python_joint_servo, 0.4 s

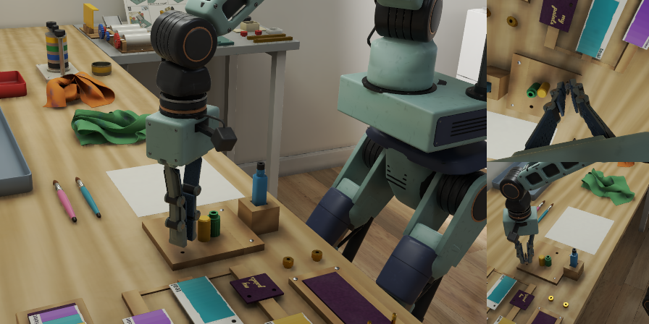R joints -29 50 -18 77 17 55 67, 601 179 51, 0 0 -100, 87 50 0, 12. Torso joints 326. Camera 963 935 520, -48 -78 -39, -86 51 4
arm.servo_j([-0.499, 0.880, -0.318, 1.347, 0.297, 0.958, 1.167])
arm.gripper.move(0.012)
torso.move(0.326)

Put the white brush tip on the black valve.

arm.servo_j([-0.517, 0.716, -0.325, 1.413, 0.246, 1.047, 1.110])
arm.gripper.move(0.008)
